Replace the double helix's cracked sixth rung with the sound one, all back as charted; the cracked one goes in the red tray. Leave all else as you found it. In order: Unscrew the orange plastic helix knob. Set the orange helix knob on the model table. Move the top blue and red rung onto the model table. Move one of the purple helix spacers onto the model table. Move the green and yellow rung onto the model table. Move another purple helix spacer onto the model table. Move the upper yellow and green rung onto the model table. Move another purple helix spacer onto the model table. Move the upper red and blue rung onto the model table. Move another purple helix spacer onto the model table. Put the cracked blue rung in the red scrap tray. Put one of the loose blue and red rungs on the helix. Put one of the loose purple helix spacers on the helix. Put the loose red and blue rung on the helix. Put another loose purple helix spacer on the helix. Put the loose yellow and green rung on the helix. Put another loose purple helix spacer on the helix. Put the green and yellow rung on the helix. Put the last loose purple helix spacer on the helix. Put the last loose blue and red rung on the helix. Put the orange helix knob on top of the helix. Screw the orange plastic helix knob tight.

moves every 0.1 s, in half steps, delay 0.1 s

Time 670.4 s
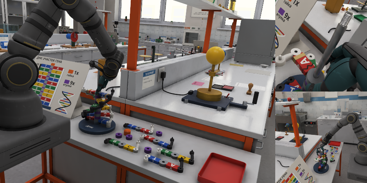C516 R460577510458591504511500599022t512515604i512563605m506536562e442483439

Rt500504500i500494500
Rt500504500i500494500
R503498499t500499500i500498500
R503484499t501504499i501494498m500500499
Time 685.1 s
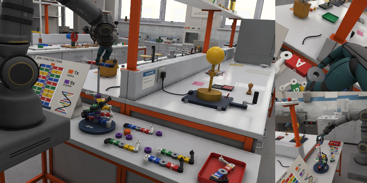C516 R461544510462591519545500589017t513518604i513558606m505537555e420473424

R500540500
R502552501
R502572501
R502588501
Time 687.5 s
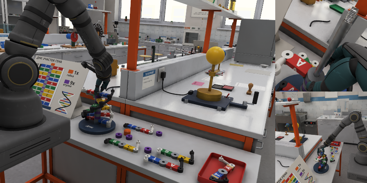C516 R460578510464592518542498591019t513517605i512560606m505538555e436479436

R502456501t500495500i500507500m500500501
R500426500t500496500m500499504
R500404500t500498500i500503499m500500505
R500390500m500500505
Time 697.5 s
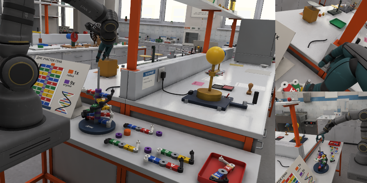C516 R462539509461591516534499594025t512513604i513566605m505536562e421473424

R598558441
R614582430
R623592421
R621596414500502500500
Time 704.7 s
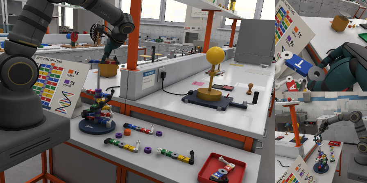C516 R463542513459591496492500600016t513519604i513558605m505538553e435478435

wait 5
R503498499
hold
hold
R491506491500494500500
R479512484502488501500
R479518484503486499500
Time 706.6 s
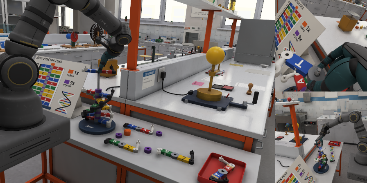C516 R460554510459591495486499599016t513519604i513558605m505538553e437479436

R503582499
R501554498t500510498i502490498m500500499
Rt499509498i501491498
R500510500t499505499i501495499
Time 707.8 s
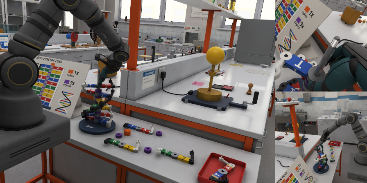C516 R460569510459591495488500599017t512519604i513559605m505538554e442483440

R502512501t500501500i500498500m500500501
Rt500499500i500501500m500500499
Rt500499500m500500499
R500498500t500498500i500502500
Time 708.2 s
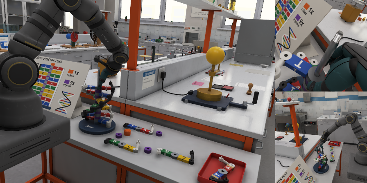C516 R460571510460591494489501599019t512518604i513560605m505538554e443483440

R500478500t500497500i500503500
R500452500t500496500i500504500
R500422500m500499503
R500398500i500502500m500500505
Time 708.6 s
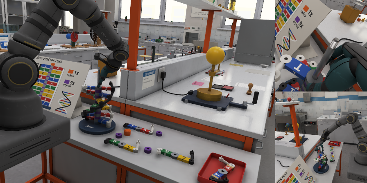C516 R460567510460591494489501599023t512515604i513564605m505538554e441482440

R501384498t501499500i500501500m500500505
R503378499i500501500m500500505
R503380499m500499504
R507392499t500501500i500499500
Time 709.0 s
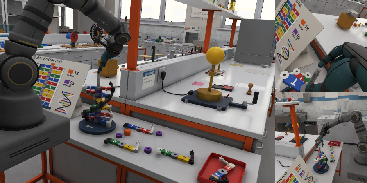C516 R460550510460591495489501599025t513513604i513565605m505537560e435479435

R521426496i500499500
R543470493
R568524489
R592566484501502503500
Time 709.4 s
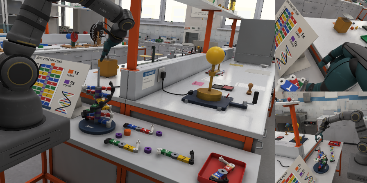C516 R464539510460591494489501599024t513514604i513564605m505536562e434477433

R611598481501508503500
R623614478501516503500e580554536
R630622474500530500500
R630624473500544500500
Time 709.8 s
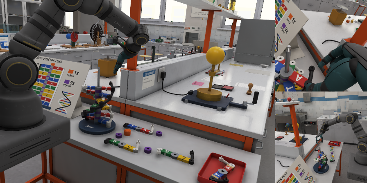C516 R481553507458591497493501600023t513514604i513564605m505536562e445483438

R630626473501560498500
R631626471501572498500
R631626471501572498500
R629624470501566498500
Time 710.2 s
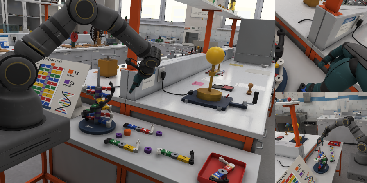C516 R501573504459591510524500597023t512514604i513564605m505536562e456492441

R630624473501550498500
R630624473500536500500
R627622475500522500500
R621614479
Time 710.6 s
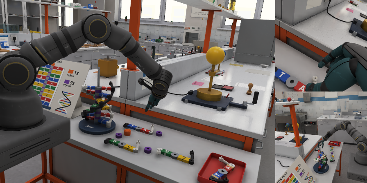C516 R522592500462590520548501588023t512514604i513564605m505536562e467506441

R598594482
R573572489
R543544493
hold
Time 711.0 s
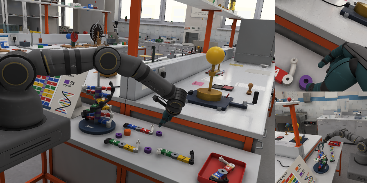C516 R537607497463590521551501586023t512514604i513564605m505536562e476530441

hold
hold
R502500501
hold
hold
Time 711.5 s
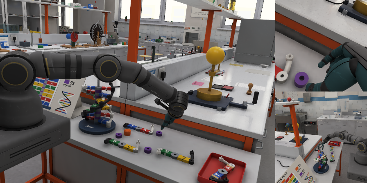C516 R539608497463591521551500586023t512514604i513564605m505536562e476536441

hold
R489512506
R479526513501500498500
R473538516
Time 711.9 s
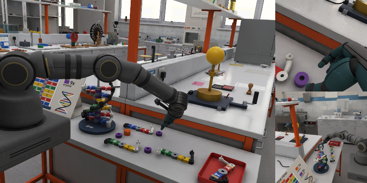C516 R538609497464591522552500586023t512514604i513564605m505536562e476536441

R476542515
R482542512
R489538506t500502500i500497500
R492528503t500505500i500495500
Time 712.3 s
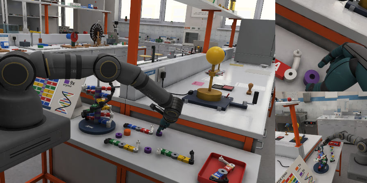C516 R535616499464591522552500586023t512514604i513564605m505536562e476536442

R497516501i500495500
Rt500504500i500495500
Rt500504500i500495500
Ri500495500
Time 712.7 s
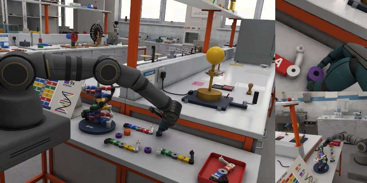C516 R534619500464591522551500586016t513519604i513559605m505536562e476539442

R500496500t500504500i500495500
R500480500t500503499i500496499
R500456500t501509498i501490497m500500498
R497418501t501515496i502485495m500500497
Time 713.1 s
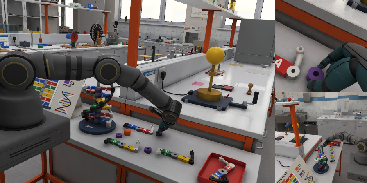C516 R534617500464591522552500586014t513520604i513556606m505536562e476538442

R493386501t501516496i502485495
R473364506500498500500t501517495i502485495m500500497
R450356509m500500497e458362505
R421362515499496502500
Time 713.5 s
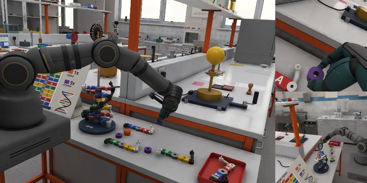C516 R532600500465591522551499586012t513521604i513555605m506536558e474524442

R400370519499494502500t501516496i503484495m500500497
R385378521499494502500
R380380523499492502500
R377382526m500500498
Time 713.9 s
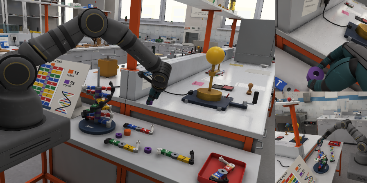C516 R517580503464591521550499587012t513521604i513555605m506536555e464502442

R377384526499492502500
R377384526
R377386526499492502500
R372388526499492502500m500501499
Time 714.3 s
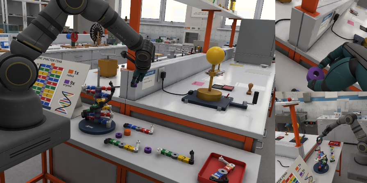C516 R498562507463591520547500588012t512521604i513555605m506536554e448486438

R370394526499490502500
R368410520499486502500
R372430513500482500500
R391454509500482500500
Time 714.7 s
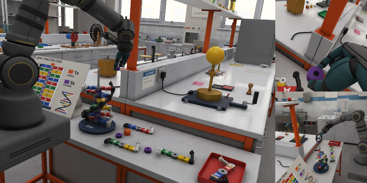C516 R478546510462591518542500591012t512521604i513555605m506537553e432477432

R416472502500484500500
R449486501
hold
R491498500
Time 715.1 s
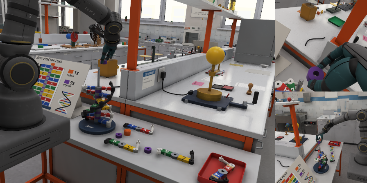C516 R465541511461591515535500594012t512521604i513555605m506537553e424474427

hold
hold
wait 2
R489506500499500502500
R478514499497500503500
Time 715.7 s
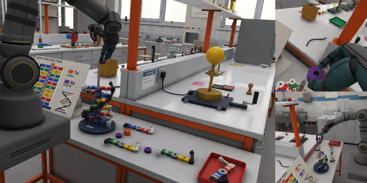C516 R464541511461591514534500594012t512521604i513555605m506537553e424474426

R476518500
R483522499497500503500t503516495
R494524499
R498528499
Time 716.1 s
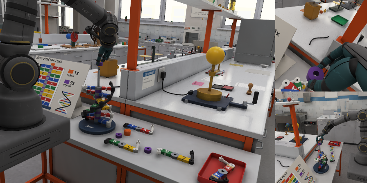C516 R461544510460591513534502594012t513521604i513555605m506537553e423474426

R500534500
R500544500
R502562501
R502578501
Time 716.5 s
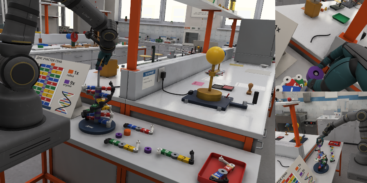C516 R460550510459591513534502594012t514521604i513555605m506537553e424474427

R502588501
R500588500
R500572500
R500552500t500512497i501488497
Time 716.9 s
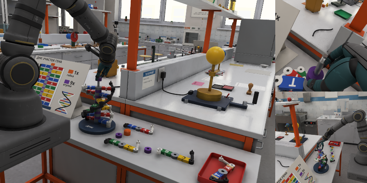C516 R461563510459590513534502594012t514521604i513555605m506537553e429476432

R500530500t500504499i500496499
Rt500499500i500501500
R502506501t500499500
R502498501t500498500i500502500
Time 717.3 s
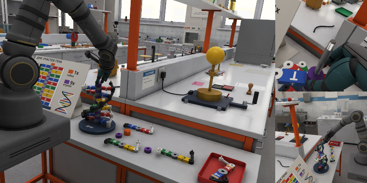C516 R460568510459591513534502594015t514520604i513557605m506537553e432477434

R502478501t500498500i500502500
R500452500t500494500i500506500m500500501
R500420500i500506500m500499505
R500396500t499496500i500505500m500498506
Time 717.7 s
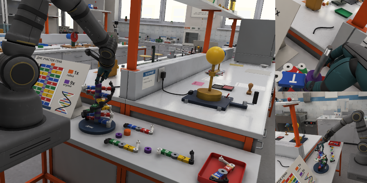C516 R460564511460591513534502594020t514516604i513560605m506537553e431477433

R501382498t499499500i500503500m500499506
R503378499t499499500i500502500m500500505
R509390495
R516410488i500501500
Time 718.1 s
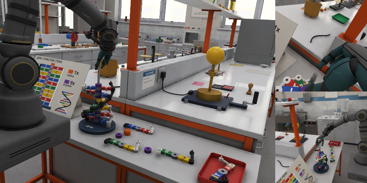C516 R460546510460591513534502594024t513514604i513565605m506536560e424474427

R537456475m500501501
R560502459
R587548442
R604578428
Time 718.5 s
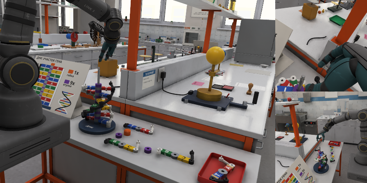C516 R466540506460591513534502594025t513513604i513565605m506537562e423474425

R617594419
R623602415501502498500
R624604413501504498500
R624606413501506498500
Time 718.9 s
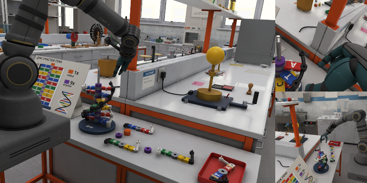C516 R484554494459590513535502594025t513513604i513565605m506537562e433476430

R623606410501508498500
R623606410501510498500
R623606410501514498500
R622606412501520498500
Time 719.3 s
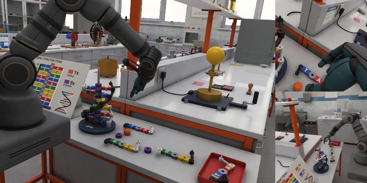C516 R504570480460590515538501592025t513513604i513565605m506537562e450485433

R623606410501528498500
R623606410501536498500
R621604409501546498500
R620604411501552498500
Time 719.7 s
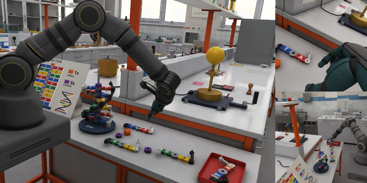C516 R524587467463590521551501586025t513513604i513565605m506537562e465498431

R614600415501556498500
R607594421501556498500
R588576434501548498500
R568558451499538497500
